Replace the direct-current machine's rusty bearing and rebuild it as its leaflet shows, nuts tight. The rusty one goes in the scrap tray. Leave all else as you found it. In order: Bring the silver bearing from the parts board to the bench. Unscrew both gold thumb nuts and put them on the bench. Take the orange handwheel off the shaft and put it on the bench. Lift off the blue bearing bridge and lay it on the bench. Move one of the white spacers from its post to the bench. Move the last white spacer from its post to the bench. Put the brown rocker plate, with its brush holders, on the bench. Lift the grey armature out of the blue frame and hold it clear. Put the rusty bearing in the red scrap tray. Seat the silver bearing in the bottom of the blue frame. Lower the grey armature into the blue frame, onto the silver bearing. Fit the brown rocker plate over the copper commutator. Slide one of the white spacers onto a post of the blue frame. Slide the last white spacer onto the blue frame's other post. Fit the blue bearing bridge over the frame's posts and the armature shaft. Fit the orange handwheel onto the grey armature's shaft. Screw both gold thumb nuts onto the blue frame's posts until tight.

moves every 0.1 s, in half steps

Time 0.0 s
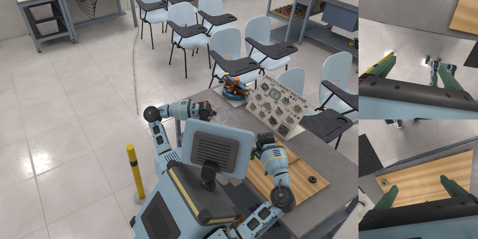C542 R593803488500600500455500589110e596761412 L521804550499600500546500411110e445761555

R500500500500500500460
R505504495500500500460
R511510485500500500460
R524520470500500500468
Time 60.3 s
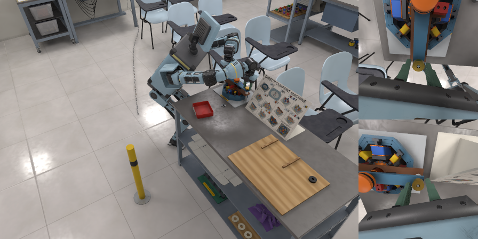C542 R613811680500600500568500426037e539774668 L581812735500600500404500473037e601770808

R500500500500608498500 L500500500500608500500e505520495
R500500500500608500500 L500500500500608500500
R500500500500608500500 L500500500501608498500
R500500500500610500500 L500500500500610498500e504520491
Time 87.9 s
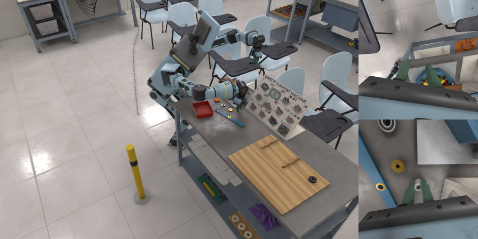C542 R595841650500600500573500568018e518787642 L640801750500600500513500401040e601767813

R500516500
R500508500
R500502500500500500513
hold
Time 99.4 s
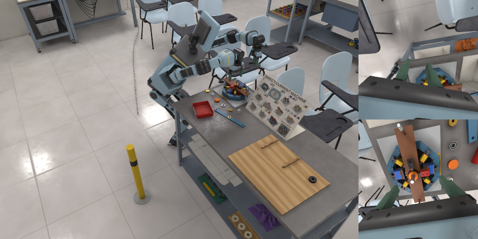C542 R593804705500600500415500447104e526751668 L640801750500600500513500401040e601767813

R500500500500512500500
hold
hold
R500512498e504512491
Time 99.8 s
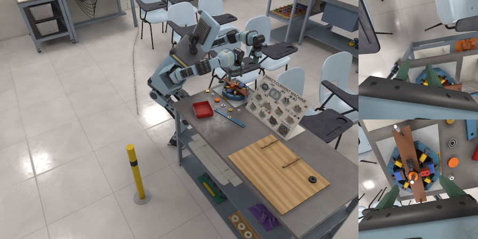C542 R593804705500600500414500449104e527751667 L640801750500600500513500401040e601767813

R500526498e508526484
R500546498e512536481
R500562500
R500566500
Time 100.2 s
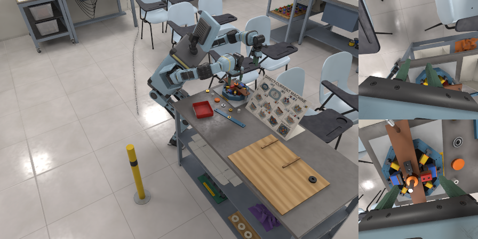C542 R593815705500600500414500449104e529758664 L640801750500600500513500401040e601767813

R500562500
R500546500
R500528500
R500514500
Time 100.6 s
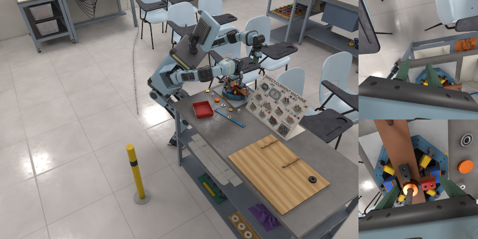C542 R593824705500600500414500449104e530762662 L640801750500600500513500401040e601766813

R500504500
hold
R500500500500500500471
hold
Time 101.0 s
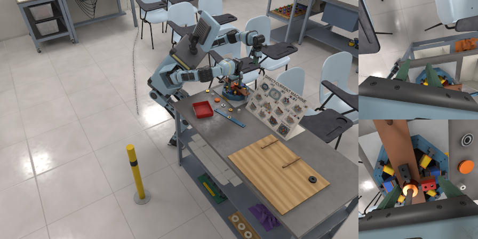C542 R593824705500600500414500449090e530763662 L640801750500600500513500401040e601766813

hold
hold
R500498500
R500486500
R500470500
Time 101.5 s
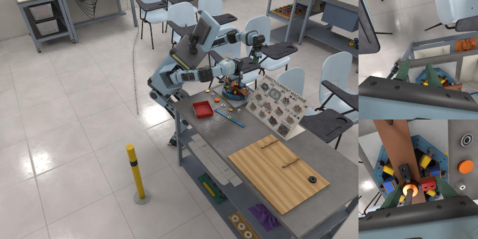C542 R593824705500600500414500449085e530762662 L640801750500600500513500401040e601766813

R500450500
R500434500
R500424500
R500430498 L498500499500500500490
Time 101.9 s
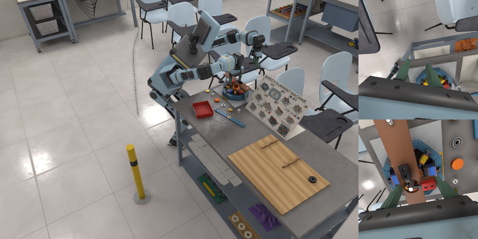C542 R593810705500600500414500449085e528757664 L640801750500600500513500401040e601766813

R496448482 L492500492
R491470461500498500500 L483500481
R484490434500496500500 L465500465
R477506413500494500500e459506450 L449500451e492490477
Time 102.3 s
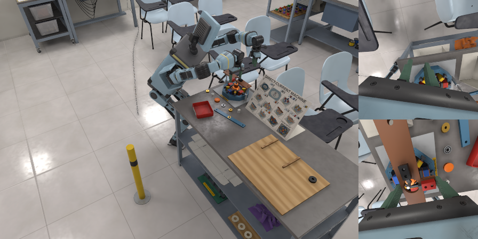C542 R591802697500600500415500447085e524756660 L636801746500600500513500401030e601766811

R475520405500494500500 L438500439e488486468
R475524403500494500500 L431498434
R475530403500494500500 L430500432
R477530403500496500500 L430500432
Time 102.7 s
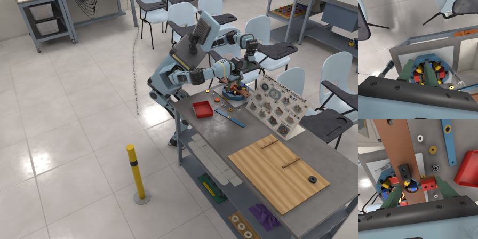C542 R586807678500600500417500444085e514760648 L624801734500600500513500401030e598764803

R477532403500496500500 L428500431
R475530405500494500500 L430500432e475490446
R475530403498494500500e460522469 L433500434e472492443
R475530405498494500500e462520472 L436500437e469494448
